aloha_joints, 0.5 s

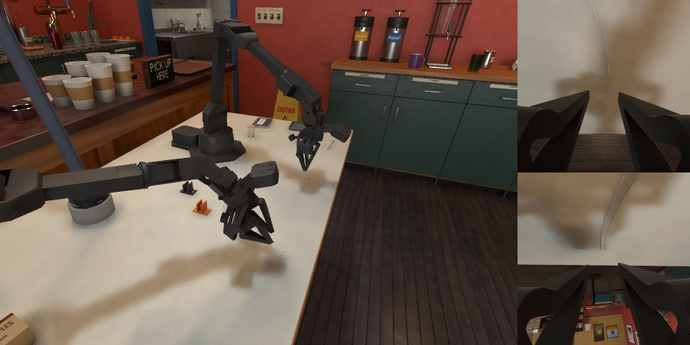R joints 60 54 44 -30 50 53, 466 87 61, 60 28 -75, -37 93 5, 30. L joints 8 10 111 -3 57 14, 430 427 55, 3 4 -100, -9 100 3, 30. Camera 658 -338 474, -40 77 -50, 88 47 1
[0.137, 0.171, 1.942, -0.046, 1.003, 0.251, 0.45, 1.054, 0.944, 0.769, -0.522, 0.874, 0.922, 0.45]

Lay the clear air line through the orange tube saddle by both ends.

[0.121, 0.229, 2.008, -0.025, 0.877, 0.199, 0.38, 1.050, 1.055, 0.686, -0.531, 0.861, 0.934, 0.39]
